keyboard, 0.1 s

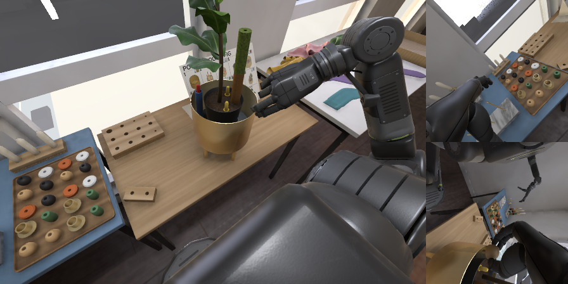R 132 303 346, -40 80 46, -75 1 -66, 24, tips 15 26 124, 23 67 125, 6 64 126, -10 43 56, -22 42 51. L -543 344 -12, 1 100 0, 36 0 -93, 96, tips 15 31 112, 21 -124 112, 4 -125 113, -13 -125 110, -29 -121 89. Base. Head -36 52. Camera 680, 1 80 61, 100 -2 0

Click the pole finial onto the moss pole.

R> d2 f1 w1 x16 L> d2 r1 w1
